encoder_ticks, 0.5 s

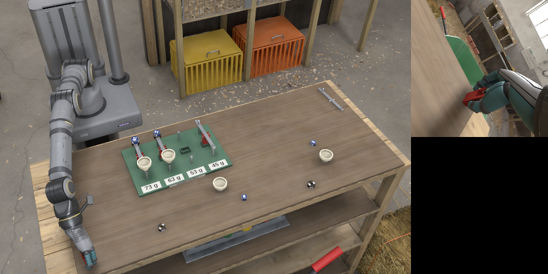R joints 17 67 6 37 14 35 -43, 730 -131 43, 14 -14 -98, 96 26 11, 23, tips 13 21 105, 21 56 106, 5 57 106. Torso joints 532. Base. Camera 1419 -42 1160, -65 26 -72, 38 93 -1
2241,2815,2119,2469,2212,2442,1555,23,13,21,105,21,56,106,5,57,106,532,0,0,2048

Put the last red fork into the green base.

2241,2815,2119,2470,2212,2442,1555,7,14,33,101,19,50,104,5,52,103,532,0,0,2048
